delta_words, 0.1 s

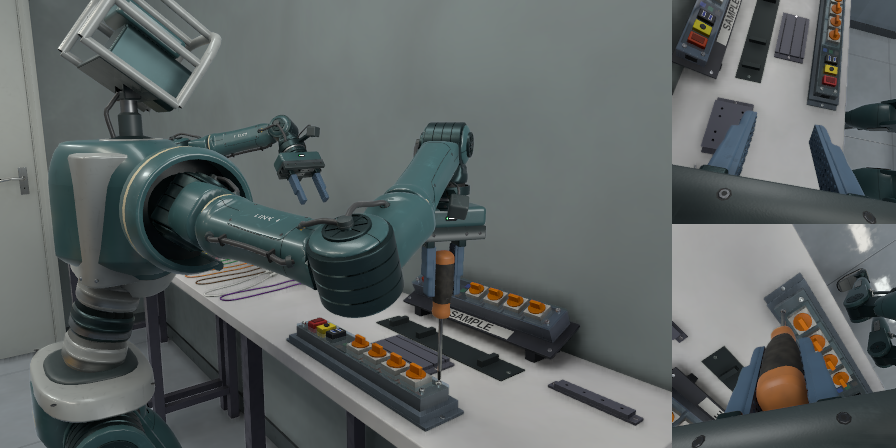R 154 237 748, -1 100 0, -97 -1 -24, 29. L -55 167 1231, 37 75 -55, -83 0 -56, 50. Base. Camera 1288, 0 18 98, 100 1 0

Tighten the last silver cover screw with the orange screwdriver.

R right 1 up 4 ccw 24 close 29 L right 0 B500500500
